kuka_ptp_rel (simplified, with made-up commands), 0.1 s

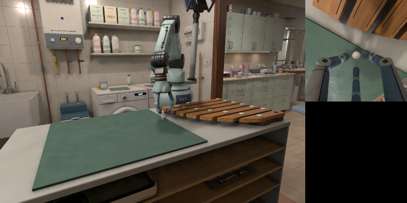R joints 42 46 85 9 42 -49, 442 -393 58, 8 0 -100, 100 1 8, 39, tips 0 -27 146, 23 14 147, -24 14 147. Torso joints 317. Base. Camera 1191 -820 294, -88 43 -21, 45 89 -3

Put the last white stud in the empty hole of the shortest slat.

PTP_REL {A1 -0.07, A2 0.52, A3 -0.15, A4 0.06, A5 -0.36, A6 -0.01}
GRIP(38.9)
